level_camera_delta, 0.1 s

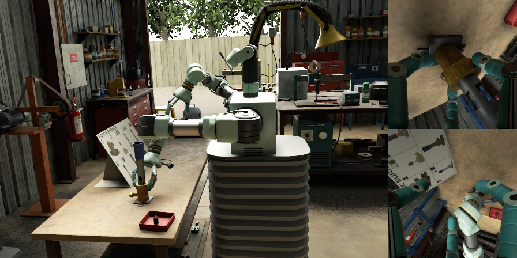R -127 327 1767, -53 84 -10, 50 22 -83, 80, tips 0 -48 147, 41 24 146, -42 24 146. L -247 587 1501, -27 82 -50, 57 -29 -77, 65, tips 0 42 147, 34 -19 146, -35 -20 146. Base. Camera 653, -1 22 97, 100 5 0

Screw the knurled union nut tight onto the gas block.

R500500500500500500501i500500500m500500500 L501500499500513500435t500466487i463522480m538522480 B500500500
